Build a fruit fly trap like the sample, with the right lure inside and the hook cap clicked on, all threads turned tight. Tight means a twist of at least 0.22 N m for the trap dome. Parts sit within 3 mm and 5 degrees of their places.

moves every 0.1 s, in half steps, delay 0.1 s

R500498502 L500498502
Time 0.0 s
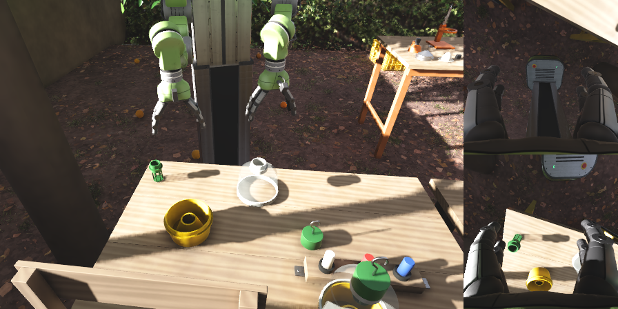C537 R459614441500600500597500525126t518426647i518574647m482574647r482426647e453579513 L534614461500600500403500475126t518574647i518426647m482426647r482574647e547571534

L502494502
L504484502
L515474507e502494502
L533468513e505492506
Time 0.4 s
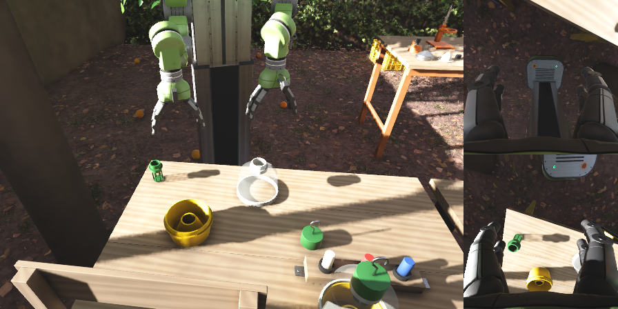C537 R459614441500600500597500525126t518426647i518574647m482574647r482426647e453579513 L535611461500600500403500475126t518574647i518426647m482426647r482574647e547570534

L547472514e505494510
L549480514e505494510
L539490513e503496510
L525494508e501494506
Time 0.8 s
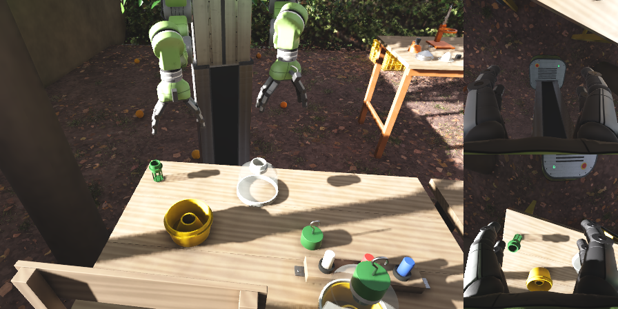C537 R459614441500600500597500525126t518426647i518574647m482574647r482426647e453579513 L544607464500600500403500475126t518574647i518426647m482426647r482574647e548569536

R500500502 L514496505
hold
hold
hold
hold
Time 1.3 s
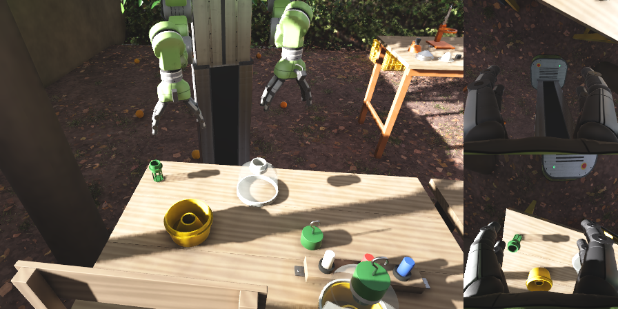C537 R459614441500600500597500525126t518426647i518574647m482574647r482426647e453579513 L546606464500600500403500475126t518574647i518426647m482426647r482574647e548568537

hold
L500498504
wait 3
B503499496
B512498487
B525496475
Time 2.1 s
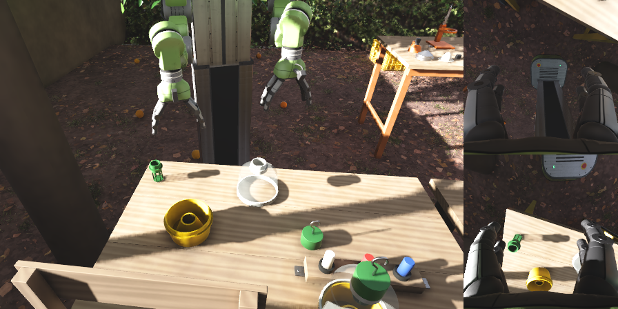C537 R459614441500600500597500524126t518426647i518574647m482574647r482426647e453579512 L545606464500600500403500476126t518574647i518426647m482426647r482574647e548568534

B537494463
B546491453
B552489447
B555489443
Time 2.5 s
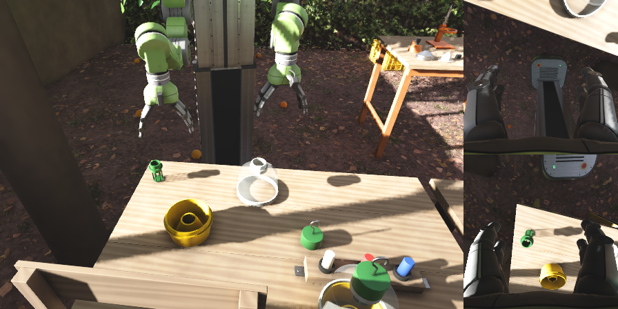C537 R448614430500600500599500513126t518426647i518574647m482574647r482426647e449579499 L536606443500600500401500487126t518574647i518426647m482426647r482574647e546568510

B554489444
B550490447
B544491454
B534493463
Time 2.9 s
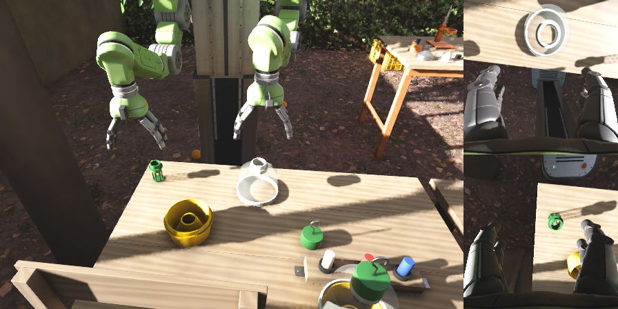C537 R429614416500600501600500497126t518426647i518574647m482574647r482426647e442579486 L519607414500600501400500503126t518574647i518426647m482426647r482574647e540568481

B523495475
B511498488
hold
hold
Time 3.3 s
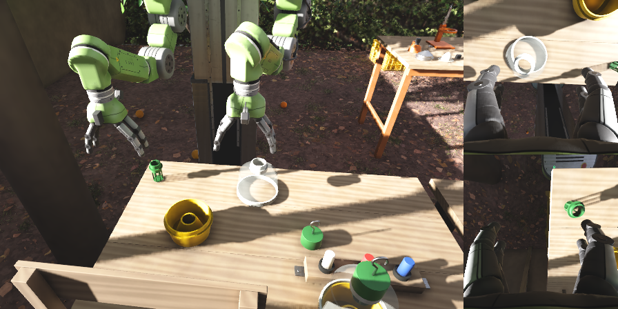C537 R421614412500600500600500491126t518426647i518574647m482574647r482426647e440578482 L510606405500600501400500509126t518574647i518426647m482426647r482574647e538568473

hold
hold
hold
hold
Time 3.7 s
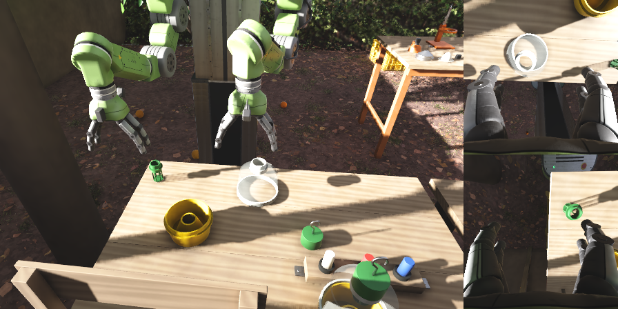C537 R422614413500600500600500491126t518426647i518574647m482574647r482426647e440579482 L511606406500600500400500509126t518574647i518426647m482426647r482574647e537568473

hold
hold
hold
hold
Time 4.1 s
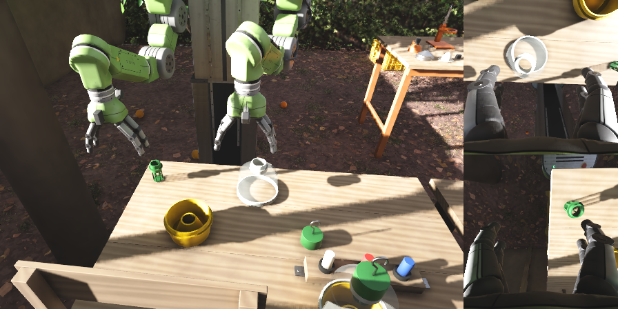C537 R422614412500600500600500491126t518426647i518574647m482574647r482426647e440579482 L511606405500600500400500509126t518574647i518426647m482426647r482574647e537568473

L502500501500488500500
L506502498500474500500
L508504498500454500500
L510504497500438500500
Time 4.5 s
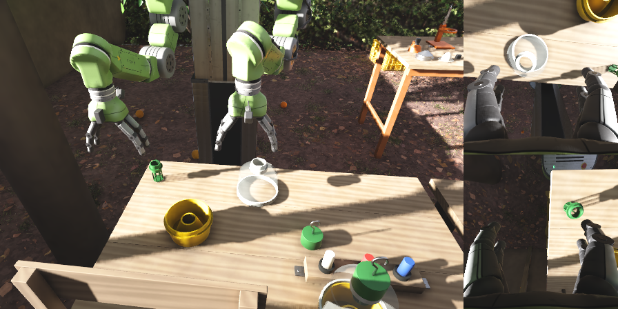C537 R422614412500600500600500491126t518426647i518574647m482574647r482426647e440579482 L512607405500600500400500496126t518574647i518426647m482426647r482574647e537570473

L516508498500426500500
L520508497500418500500e502514499
L522512498500414500500e503506503
L522512496500414500500e503502505
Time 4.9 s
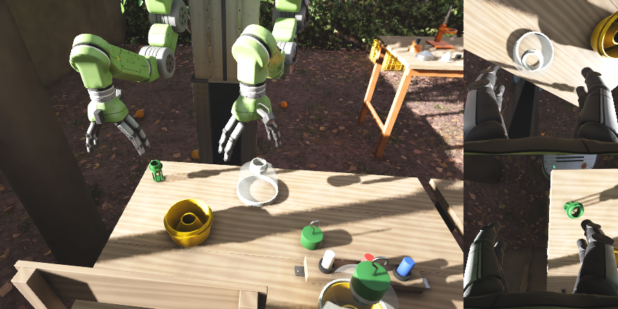C537 R422614412500600500600500491126t518426647i518574647m482574647r482426647e440579482 L515609404500600500421500438126t518574647i518426647m482426647r482574647e538572472

L522514496499414498500e503504503
L518514497499414498500e503504503
L514514498500414500500e503504503
L510512499500416500500e501502504
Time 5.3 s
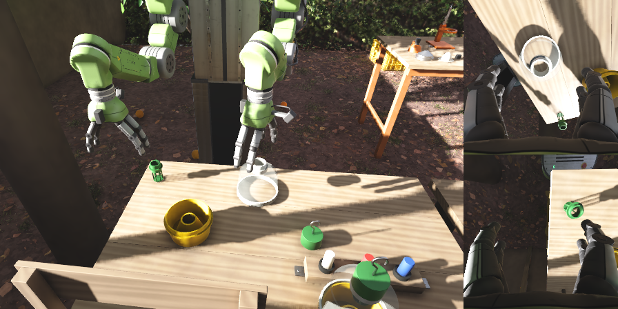C537 R422614412500600500600500491126t518426647i518574647m482574647r482426647e440579482 L519611403500600500464501407126t518574647i518426647m482426647r482574647e538573473

L508508500500420500500e501502502
L504506501498428501500e501500502
L502506501498446499500
L501504502499464498500
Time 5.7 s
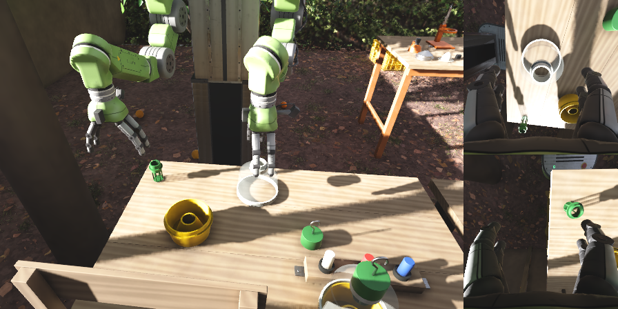C537 R422614412500600500600500491126t518426647i518574647m482574647r482426647e440579482 L520614403500600500518500402126t518574647i518426647m482426647r482574647e538574474

L501502502500480500500
L501500502
hold
hold
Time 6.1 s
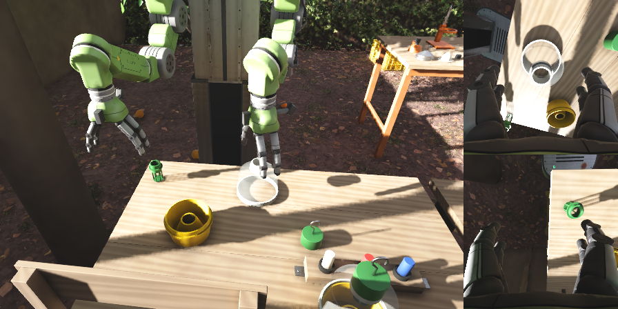C537 R422614412500600500600500491126t518426647i518574647m482574647r482426647e440579482 L520614402500600500530500405126t518574647i518426647m482426647r482574647e538574474

L501514502
L498532501
L498556501
L498568501
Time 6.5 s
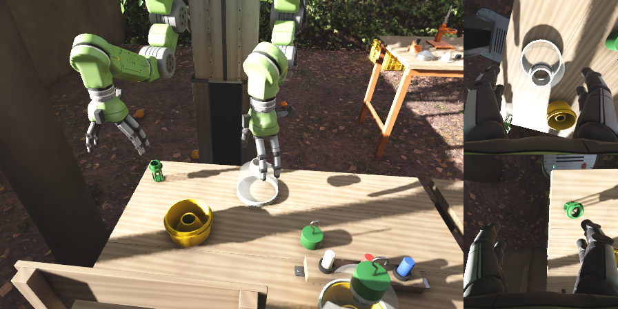C537 R422614412500600500600500491126t518426647i518574647m482574647r482426647e440579482 L520620402500600500530500404126t518574647i518426647m482426647r482574647e538578474

L501568502e503526512
L501554502t500497500i500503500m500503500r500497500e503516510
Re500498500 L501538504t500492500i500509500m500509500r500491500e502516508
L501522504t500488500i500512500m500512500r500488500
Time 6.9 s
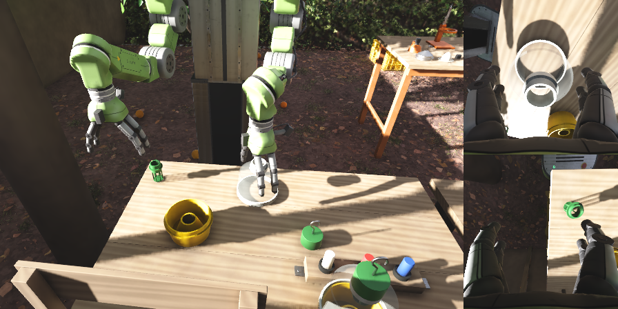C537 R422614412500600500600500491126t518426647i518574647m482574647r482426647e440579482 L520632402500600501530500404126t518572647i518428647m482428647r482572647e539583475

L501510502t500490500i500511500m500511500r500489500
Lt500492500i500511500m500511500r500489500
Lt500494500i500504500m500504500r500496500
Lt500499500i500501500m500501500r500499500
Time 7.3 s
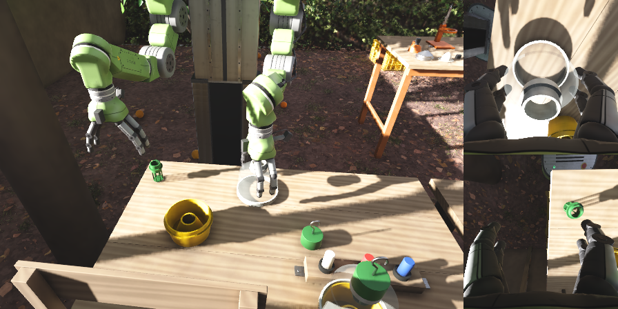C537 R422614412500600500600500491126t518426647i518574647m482574647r482426647e440578482 L520634402500600500530500404103t518560647i518441647m482441647r482559647e539584476

Lt500497502i500514502m500514502r500485502
Lt500487503i500530501m500529501r500471501
Lt500478502i500540498m500539498r500461498
Li500537498m500536498r500460498
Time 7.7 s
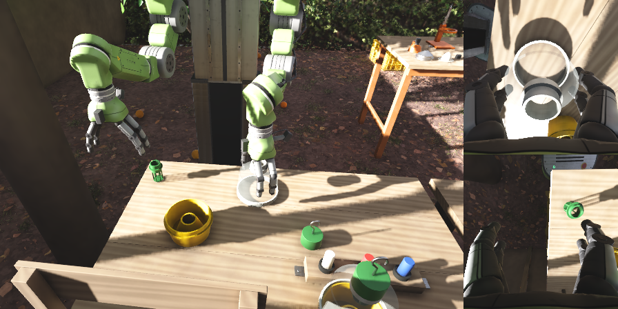C537 R422614412500600500600500491126t518426647i518574647m482574647r482426647e440578482 L520634402500600500530500404100t519560648i518444647m482444648r482559647e539584476

hold
hold
R507500488t500505500i500495500m500495500r500505500 L501490502501488502500
R518504473t500511500i500489500m500489500r500511500 L501478502501472502500
R537510457t500511500i500489500m500489500r500511500e498496469 L497458497500452500500
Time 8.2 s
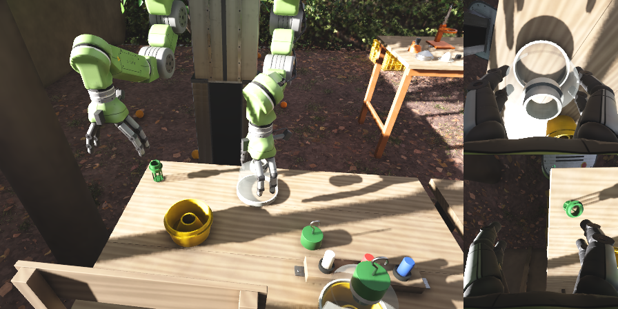C537 R423614409500600500600500491120t518432647i518568647m482568647r482432647e439579479 L520632402500600500538500408100t519559648i518444647m482444647r482559647e539583475

R552516452t500509499i500489499m500489499r500511499e502492467 L490442492500436500500
R565520473t500507500i500489500m500489500r500511500 L479432483500424500500
R571522504t500505500i500489500m500489500r500511500 L467438477500416500500
R565522535t500506500i500488500m500488500r500512500 L454444466500410500500
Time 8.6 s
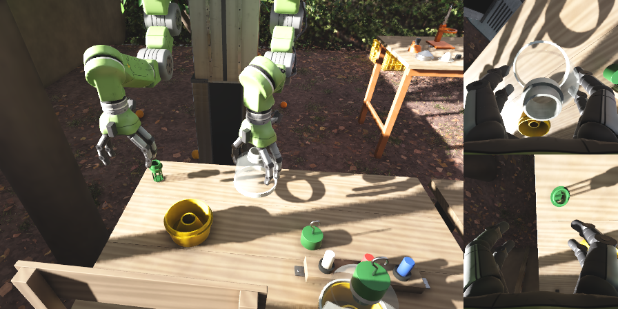C537 R438619404499600501600501491093t518443647i518552647m482552647r482448647e441579477 L515618398500600500584500446100t519559648i518444647m482444647r482559647e537579470

R549522547t500507500i500489500m500489500r500511500 L444456459500410500500
R529520540t500508500i500489500m500489500r500511500 L436466451500410500500
R515516525t500508500i500488500m500488500r500512500 L430476444500410500500
R504510509t500509500i500488500m500488500r500512500e500490515 L427486440498412501500
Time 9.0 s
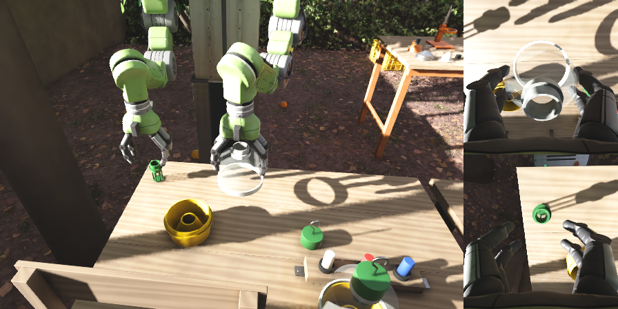C537 R443623411500600500600500491072t518452647i518540647m482540647r482460647e441583484 L503612389501600500600499500100t519559648i518444647m482444647r482559647e530577455

Rt500509500i500489500m500489500r500511500 L425492441499412502500
R501500502t500509500i500495500m500495500r500505500 L425494443499410502500
Rt500511500i500496500m500496500r500504500 L428494444498410501500
Rt500502500i500495499m500495499r500505499 L433494447498412501500
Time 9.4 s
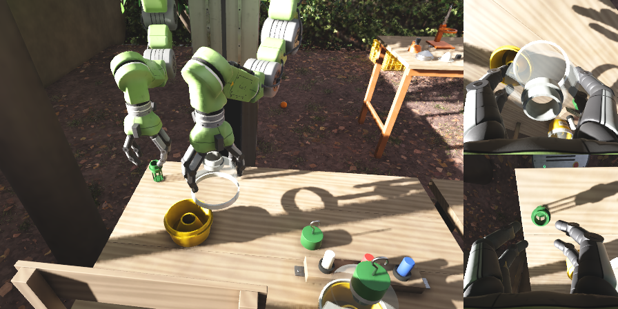C537 R443623411500600500600500491051t518464647i518531647m482531647r482469647e441581485 L487611376501600501580499560100t519559648i518444647m482444647r482559647e520576440

Rt500511498i500481495m500481495r500519495 L438496454498412501500
Rt500504500i500499500m500499500r500501500 L449502464497418503500
Rt500508499i500495499m500495499r500505499 L464508472497428503500
Rt500500501i500509502m500509502r500491502 L479512483498444501500
